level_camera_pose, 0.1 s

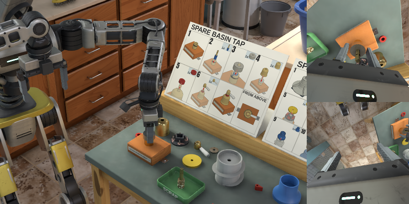R -314 711 1146, 0 100 0, 82 0 57, 110. L -15 972 1283, 0 100 0, -11 0 99, 53. Base. Camera 1052, 0 55 84, 100 0 0
R422678537500600500582500557110 L496743571500600500489500599053 B500500500

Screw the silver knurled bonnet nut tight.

R422678536 L496743571500600500443500582053
